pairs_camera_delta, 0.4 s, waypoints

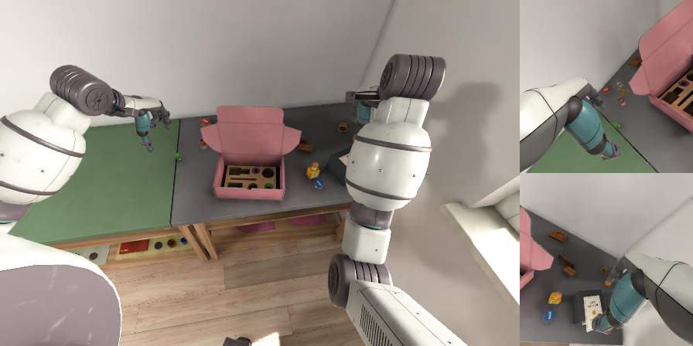R 294 -133 662, 10 61 78, 12 -79 60, 59, tips 22 3 153, 21 110 154, 8 55 93. L -324 -123 711, 0 61 79, -26 76 -59, 58, tips 22 -3 153, 22 -108 155, 8 -54 93. Base. Camera 711, 0 -61 -79

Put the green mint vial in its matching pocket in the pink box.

R: position x=+83 y=+20 z=+68 rotation rx=+0.4 ry=-1.7 rz=-10.8 grip=-11 thumb thumb_x=+0 thumb_y=+8 thumb_z=+0 index index_x=+0 index_y=-7 index_z=+0 middle middle_x=+0 middle_y=+0 middle_z=+0 | L: position x=-14 y=+8 z=+107 rotation rx=+0.4 ry=+0.3 rz=+1.3 grip=-24 thumb thumb_x=+0 thumb_y=-17 thumb_z=+0 index index_x=+0 index_y=+18 index_z=+0 middle middle_x=+0 middle_y=+0 middle_z=+0 | base forward=+0 left=+0 turn_left=+0.0
